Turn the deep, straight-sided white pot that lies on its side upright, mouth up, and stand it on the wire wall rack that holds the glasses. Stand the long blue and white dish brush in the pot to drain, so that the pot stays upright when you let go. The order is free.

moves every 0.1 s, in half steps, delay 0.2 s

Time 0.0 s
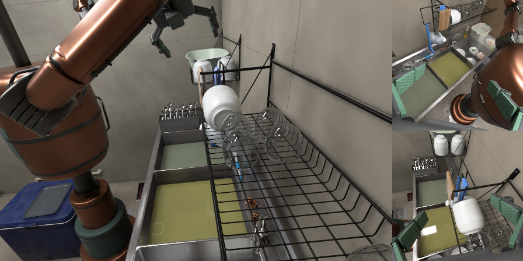C529 R495522413523567571596471497138e418536346 L376518543550563441422505438138e291543605

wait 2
R500498500
R500498500498500500500
R500496498496502499500
R502494498494502499500e498484502
R502492498492504497500e496480501
R502490498488504497500e498474504
R504490499486504496500e499472506
R506488499486504496500e503466508
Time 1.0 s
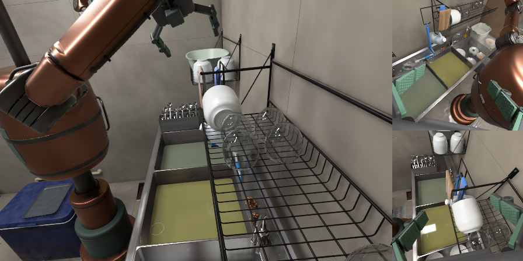C529 R495522412524569569595470497138e418534346 L376518543550563441422505438138e291543605

R508488501484504498500e505466511
R508486503484504496500e505464511
R507488505482504496500e504460513
R509488507480504496500e504458515
R509488509478504497500e510456519
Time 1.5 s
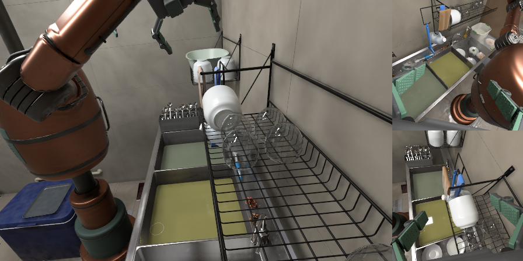C529 R497519412527575561595468497138e418528348 L376518543550563441422505438138e291543605

R512488514478504497500e513454524
R514490516478504497500e515458524
R516492520476502497500e515462526
R517496522476502497500e519462529
R517500524476502497500e520462531
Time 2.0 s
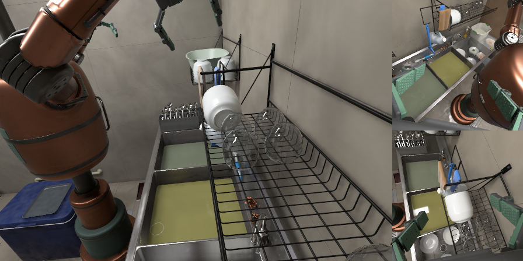C529 R499517414530582549594466499138e420519352 L376518543550563441422505438138e291543605

R519504527478500497500e522466531
R521506529478500499500e524470533
R523512529478500499500e528474534
R523516529480500501500e530478536
R523522529480500501500e530484534
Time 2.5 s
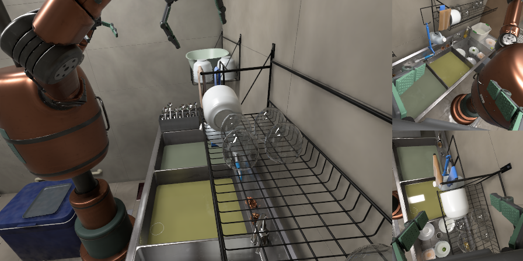C529 R503517419532588534593465505138e424512358 L376518543550563441422505438138e291543605

R523526529482500502500e532488534
R523530527482500502500e532492532
R523534525483500504500e532496530
R524538521485500504500e533502528
R524542519487500504500e533506526
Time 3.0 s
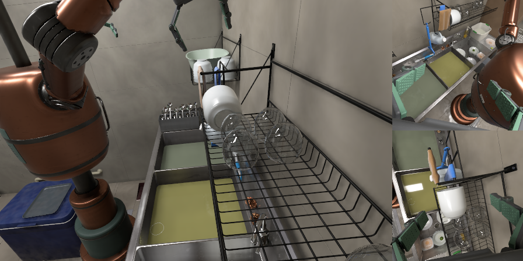C529 R507521425530593521594467510138e431509365 L376518543550563441422505438138e291543605

R522544515487500504500e531510524
R521546511489500507500e531514522
R519546506489502507500e530516520
R520548503491502507500e528520516
R518548498491504507500e525522513
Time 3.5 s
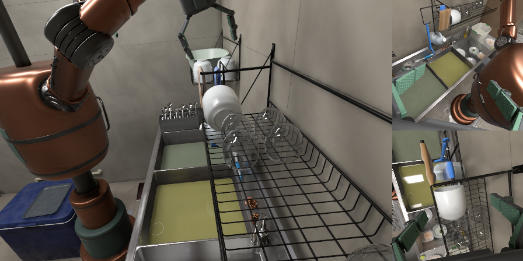C529 R512530428527596512595472513138e438510371 L376518543550563441422505438138e291543605

R517546494493504507500e523522509
R515546490493504507500e519524506
R514544488493504507500e518524504
R512542485493504505500 L498500500
R510540483495506505500
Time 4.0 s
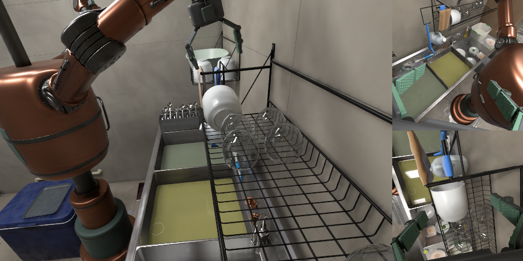C529 R516540428522598505597478512138e443514373 L376518543550563441422505438138e291543605

R508536481495506505500
R506534481495506505500
R506532481495506505500
R504528482
R504524482498504504500
